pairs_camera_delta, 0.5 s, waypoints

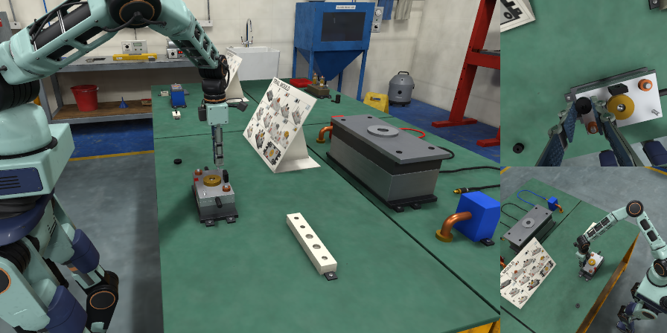R -101 -30 1061, 1 89 45, 25 43 -86, 29. Base. Camera 552, 0 -90 -43

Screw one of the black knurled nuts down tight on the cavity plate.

position x=-2 y=+8 z=+1 rotation rx=-0.7 ry=+0.2 rz=+0.9 grip=-29 | base forward=+0 left=+0 turn_left=+0.0
